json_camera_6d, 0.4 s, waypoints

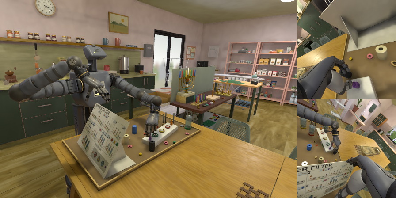R -281 4 872, -4 96 26, 100 4 -3, 96, tips 15 -12 123, 21 106 124, 4 106 125, -13 107 122, -28 104 102. L 5 227 1043, -3 96 27, 30 -25 92, 27, tips 15 -26 124, 24 -68 125, 6 -68 125, -10 -41 66, -22 -39 59. Base. Camera 1361, 3 -96 -27
{"right": {"position": [-0.281, 0.004, 0.872], "rotation": [0.036, -0.263, 0.964, 0.999, 0.044, -0.025], "gripper": 0.096, "thumb": [0.015, -0.012, 0.123], "index": [0.021, 0.106, 0.124], "middle": [0.004, 0.106, 0.125], "ring": [-0.013, 0.107, 0.122], "little": [-0.028, 0.104, 0.102]}, "left": {"position": [0.005, 0.227, 1.043], "rotation": [-0.955, -0.106, 0.277, 0.295, -0.246, 0.923], "gripper": 0.027, "thumb": [0.015, -0.026, 0.124], "index": [0.024, -0.068, 0.125], "middle": [0.006, -0.068, 0.125], "ring": [-0.010, -0.041, 0.066], "little": [-0.022, -0.039, 0.059]}, "base": [0.000, 0.000, 0.000]}

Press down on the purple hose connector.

{"right": {"position": [-0.285, 0.003, 0.875], "rotation": [0.036, -0.262, 0.964, 0.999, 0.044, -0.025], "gripper": 0.096, "thumb": [0.015, -0.012, 0.123], "index": [0.021, 0.106, 0.124], "middle": [0.004, 0.106, 0.125], "ring": [-0.013, 0.107, 0.122], "little": [-0.028, 0.104, 0.102]}, "left": {"position": [0.005, 0.248, 1.054], "rotation": [-0.955, -0.104, 0.277, 0.295, -0.246, 0.923], "gripper": 0.028, "thumb": [0.015, -0.025, 0.124], "index": [0.024, -0.068, 0.125], "middle": [0.006, -0.069, 0.125], "ring": [-0.010, -0.041, 0.066], "little": [-0.021, -0.039, 0.059]}, "base": [0.000, 0.000, 0.000]}
